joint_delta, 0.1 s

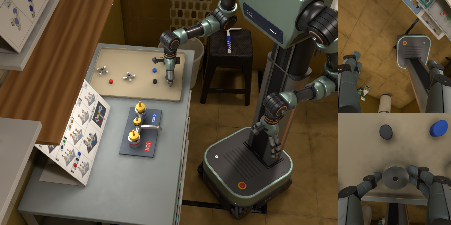R joints -11 14 109 14 -97 125, 359 -297 872, 0 0 -100, -51 -86 -1, 52, tips 0 -35 146, 12 34 147, -12 34 147. L joints -32 6 130 7 -98 90, 242 248 897, -1 -2 -100, -7 -100 2, 126, tips 0 75 145, 12 -74 147, -12 -74 147. Torso joints 854. Base. Camera 1101 874 2244, -34 -55 -76, -84 54 -1

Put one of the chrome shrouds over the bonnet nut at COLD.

R499500502500500500494t500505500i500495500m500495500 B500500500
